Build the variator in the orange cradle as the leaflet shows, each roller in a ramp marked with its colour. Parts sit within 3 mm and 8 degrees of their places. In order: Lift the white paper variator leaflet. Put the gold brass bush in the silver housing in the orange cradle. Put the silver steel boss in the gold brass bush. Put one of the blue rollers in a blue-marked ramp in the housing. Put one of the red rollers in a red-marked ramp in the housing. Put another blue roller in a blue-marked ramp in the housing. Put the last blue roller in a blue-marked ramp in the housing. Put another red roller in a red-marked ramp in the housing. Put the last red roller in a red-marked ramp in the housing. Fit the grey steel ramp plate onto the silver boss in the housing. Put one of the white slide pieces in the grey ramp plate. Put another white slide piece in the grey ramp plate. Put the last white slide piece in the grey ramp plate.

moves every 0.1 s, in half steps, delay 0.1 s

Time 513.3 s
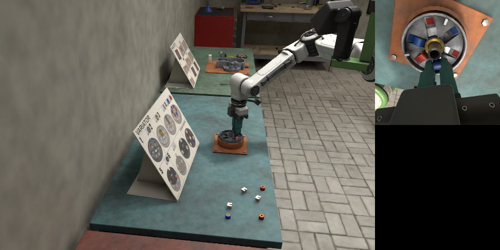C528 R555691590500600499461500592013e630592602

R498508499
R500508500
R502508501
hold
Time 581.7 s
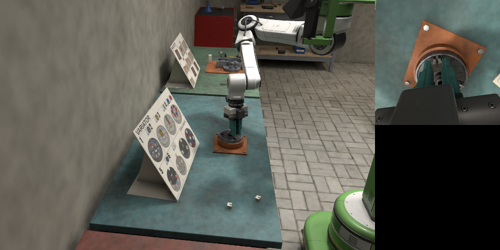C528 R553689579506599488410500456017e571589658

hold
R500500497
hold
R498500499500502500500
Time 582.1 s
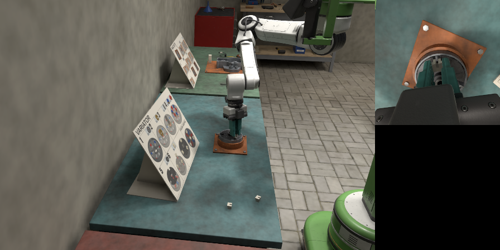C528 R553689579506599488410500456017e572589658

R498502499500504500500
R500504497500508500500
R501506496500510500500
R500506497
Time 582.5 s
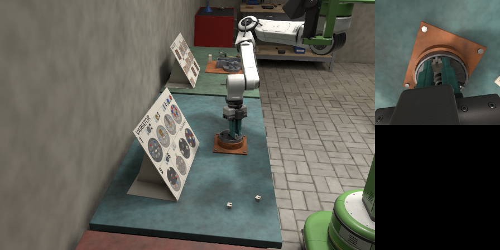C528 R553690579506599488409501460017e572590658

R498506499503502502500
R500508500511496506500
R502508501515492506500
R503508500517492508500
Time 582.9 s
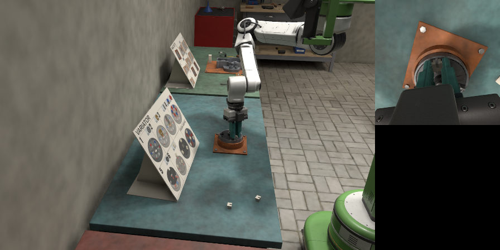C528 R553691579504600492409500459017e571591657

R504504501514494508500
hold
R502500501
hold
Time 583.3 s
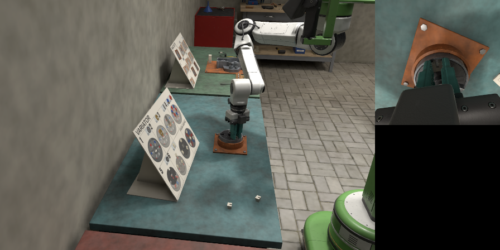C528 R553692579500600500410500456017e567592653

hold
R500500500500500500510
R500500500500500500507
hold
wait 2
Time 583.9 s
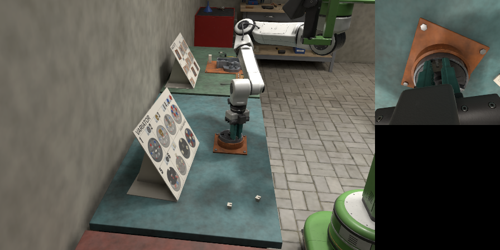C528 R553692579500600500410500456018e567592653

hold
R500496500
R500486500
R501474498
R502458487500498500500
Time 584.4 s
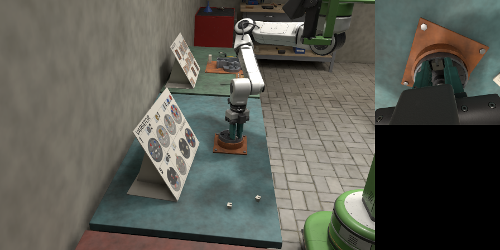C528 R553691579500600500410500456024e567591653

R503452472500496500500e484460481
R506464445500490500500
R510484420500486500508
R515496396501482498500
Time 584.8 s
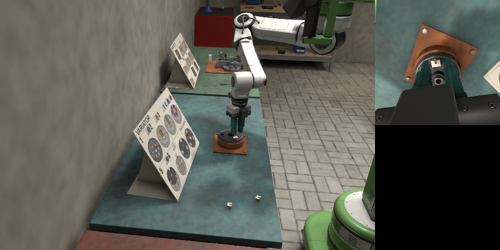C528 R553683575500600500411500454024e564585649

R515498384500480500500
R514498378500480500500e447516383
R515500376500480500500e455512379
R515498376500478500500e465514379
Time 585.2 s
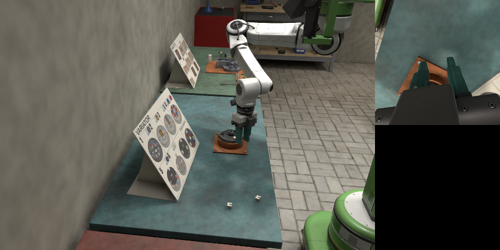C528 R556683549500600500419500441032e553589628

R515498376500478500500e475514376
R515504376498478499500e484516378
R515508376497478500500e493516380
R515518376499478502500
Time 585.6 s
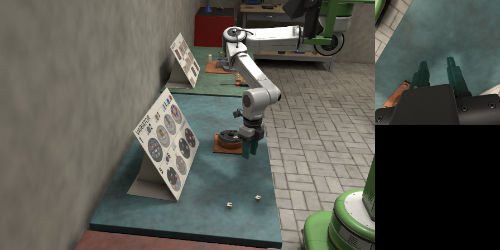C528 R560683523501600501429501429032e547592602

R514534378500480500500
R514546388500482500500
R511548406499484502500e525538404
R507538433499488502500e521526436
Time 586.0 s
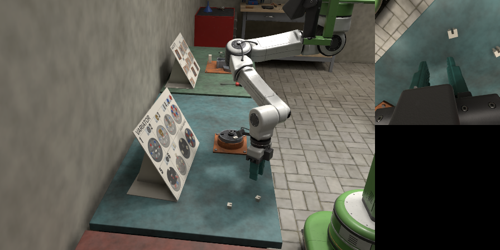C528 R563689498501600501440501420032e549599577

R504526458497492500500e514518461
R502512481
hold
hold
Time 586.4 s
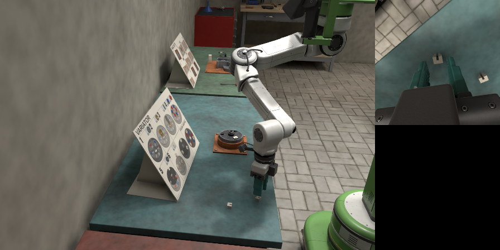C528 R564695488500600500446500416032e553603566

hold
R496506505500502500500
R495514506
R496526505500502500500
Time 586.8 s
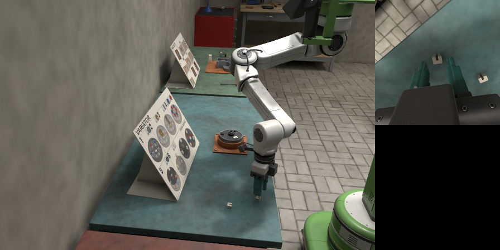C528 R564696488500600500445500416032e553603567

R499532502
R500530500
R500520500
hold
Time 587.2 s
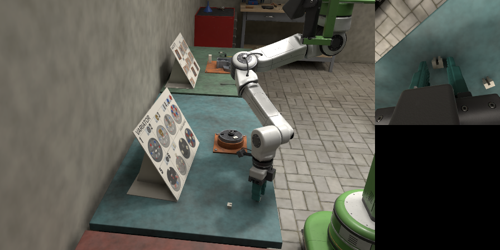C528 R563702488500600500445500417032e553607566

R500502500
R500500500
R500500500500500500468
hold
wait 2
